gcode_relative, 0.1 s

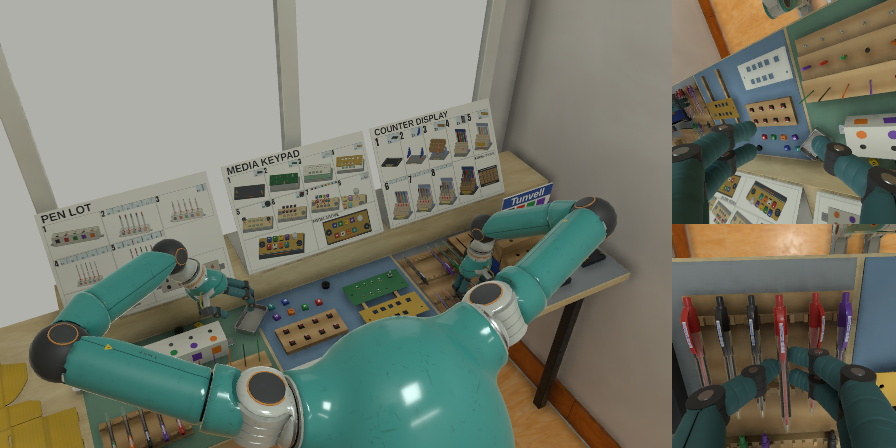R 364 -467 41, 1 3 -100, -2 100 3, 6, tips 0 -12 145, 12 11 146, -12 11 146. L 422 160 235, 1 -50 -86, 34 82 -47, 50, tips 0 34 145, 12 -33 147, -12 -32 146. Base. Camera -542 394 1259, 69 -35 -63, -45 -89 0

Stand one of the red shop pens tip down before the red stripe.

T1 G91 G1 X1.9 Y-10.6 Z13.0 A-2.6 B-2.2 C5.2 S0.0
T1 M100 (thumb) 0.0 -1.7 1.5
T1 M100 (middle) 0.0 1.1 0.1
T2 G91 G1 X0.0 Y0.0 Z0.0 A0.0 B0.0 C0.0 S49.8
